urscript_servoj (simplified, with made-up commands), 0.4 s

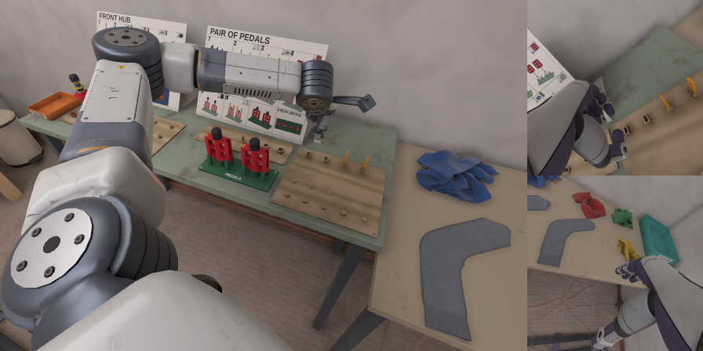R joints 61 101 -41 120 -89 72 -156, 425 -441 254, 0 0 -100, 100 0 0, 96, tips 15 -12 123, 21 106 124, 4 106 125, -13 107 122, -28 104 102. L joints 103 64 -110 105 55 -66 75, 598 368 109, 3 1 -100, -91 -41 -4, 13, tips 18 -27 106, 17 -66 107, 6 -43 74, -10 -40 66, -21 -40 59. Torso joints 677. Base. Head 47 46. Camera 105 59 533, 47 51 -72, 74 -68 0
right: servoj([1.0731, 1.7601, -0.7096, 2.0986, -1.5580, 1.2481, -2.7196])
right: rq_move(0)
right: set_thumb([0.015, -0.012, 0.123])
right: set_index([0.021, 0.106, 0.124])
right: set_middle([0.004, 0.106, 0.125])
right: set_ring([-0.013, 0.107, 0.122])
right: set_little([-0.028, 0.104, 0.102])
left: servoj([1.8039, 1.1134, -1.9282, 1.8282, 0.9649, -1.1533, 1.3152])
left: rq_move(221)
left: set_thumb([0.018, -0.027, 0.106])
left: set_index([0.017, -0.066, 0.107])
left: set_middle([0.006, -0.043, 0.074])
left: set_ring([-0.010, -0.040, 0.066])
left: set_little([-0.021, -0.040, 0.059])
set_torso([0.677])
set_base([0.000, 0.000, 0.0000])
set_head([0.8277, 0.8000])

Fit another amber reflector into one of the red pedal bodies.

right: servoj([1.0737, 1.7628, -0.7112, 2.1010, -1.5566, 1.2453, -2.7188])
left: servoj([1.7142, 0.8900, -1.9070, 1.6577, 0.9365, -1.1317, 1.4117])
left: rq_move(222)
left: set_middle([0.006, -0.044, 0.074])
left: set_little([-0.021, -0.039, 0.059])
set_base([0.000, 0.000, 0.0001])
